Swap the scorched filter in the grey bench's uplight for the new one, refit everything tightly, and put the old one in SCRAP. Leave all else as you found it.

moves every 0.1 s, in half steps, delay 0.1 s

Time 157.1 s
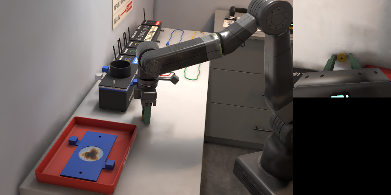C529 R506657496500600500510500401043e591560491

R502498500500500500466
hold
hold
R500492500
R502482500
R502472500500498502500
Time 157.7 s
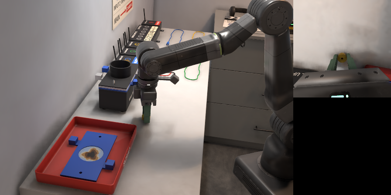C529 R506656496501600500510500401029e591560491

R500464500500494502500
R500458502500476500500
R500454502500450500500
R497448503500428500500
R493442505500412500500
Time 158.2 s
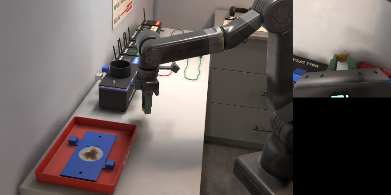C529 R506646496500600500530500404029e594559492

R488440508500406500500
R485442511500404500500
R478446516500402500500
R471450518500402500500
R464458523500402500500
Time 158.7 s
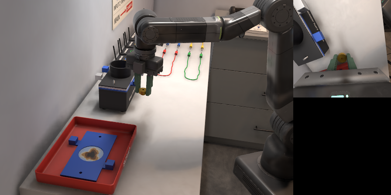C529 R502631499500600500592500461029e593559493

R459468528500402500500
R453478529500402500500
R451488530500402500500
R451498530500402502500
R452506531500404502500
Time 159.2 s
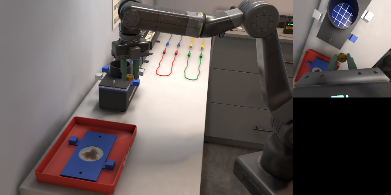C529 R490623506501600500587499550029e582564494

R459508528500410500500
R467510521500422500500
R474508517500444502500
R481506512500470502500
R490504508
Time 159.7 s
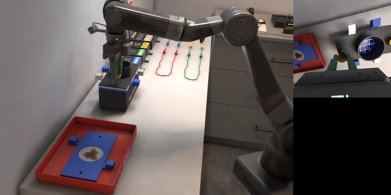C529 R479626513500600500529500596029e570572497

R497500503500498500500
hold
hold
R502502498
R502504498
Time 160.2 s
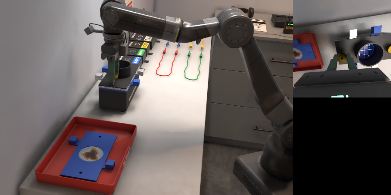C529 R477626514500600500524500597029e568573497

R504506499
R504508499
R502506498
R502504500
hold
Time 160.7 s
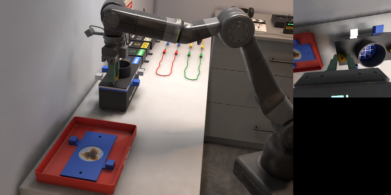C529 R478628514500600500524500597029e569573497

R502500500
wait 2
R502504498
R502510498
R502510500
R502506500500506500500
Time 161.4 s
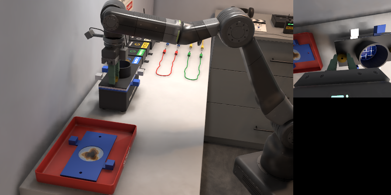C529 R478630513500600500524500597029e569573497

R502502498500546500500
R502502498500588500500
R502502498500608500500
R502502498500612500500
R502502498500612500500
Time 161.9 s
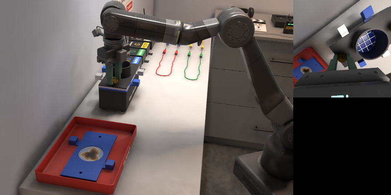C529 R478631514500600500571500571029e569573497

R502502498500612500500
R502502498500612500500
R502502498500612500500
R502502498500612500500
R502502498500612500500
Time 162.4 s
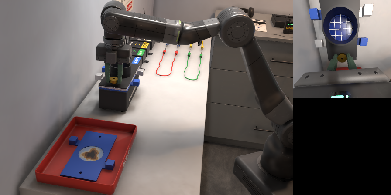C529 R478631514500600500597500475029e569573497

R502502498500612500500
R502502498500612500500
R502502498500612500500
R502502498500612500500
R502502498500612500500
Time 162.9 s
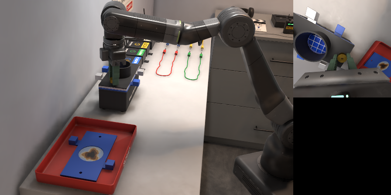C529 R478631514500600500527500404029e569573497

R502502498500612498500
R502502498500612498500
R502502498500612500500
R502502498500612500500
R502502498500614500500
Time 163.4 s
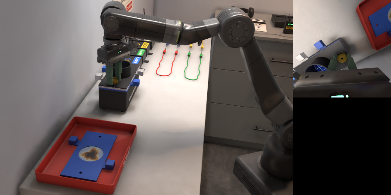C529 R478631514500600500431500428029e569573497

R502502498500614500500
R502502498500612500500
R502502498500612500500
R502502498500612500500
R502502498500612500500
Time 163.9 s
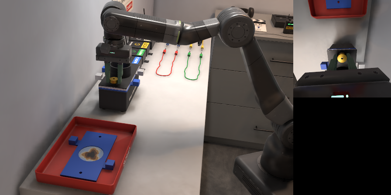C529 R478631514500600500403500524029e569573497

R502502498500612500500
R502502498500612500500
R502502498500604500500
R502502498500566500500
hold
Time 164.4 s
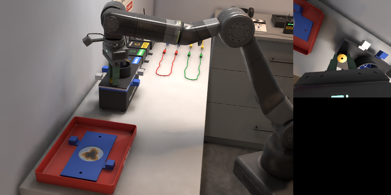C529 R478631514500600500470500595029e569573497

R502502498500506500500
hold
hold
R502502498500500500510
R502502498500500500508
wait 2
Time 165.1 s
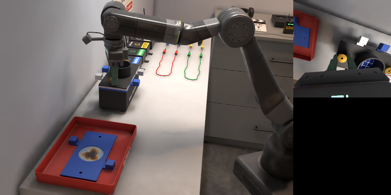C529 R478631514500600500481500598029e569573497

hold
hold
R502498500500492500500
R502498500500452500500
R502498500500412500500
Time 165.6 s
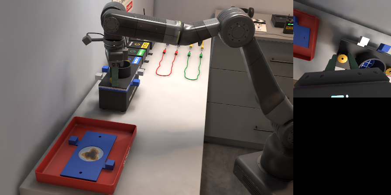C529 R478631513500600500478500598037e569573497

R502498500500394500500
R502498500500390500500
R502496500500388500500
R502496500500388500500
R502498500500388500500
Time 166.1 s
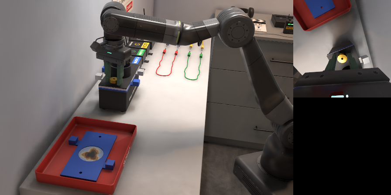C529 R477631513500600500408500540037e569573497

R502498500500390500500
R502498500500390500500
R502498500500388500500
R502498500500388500500
R502498500500390500500
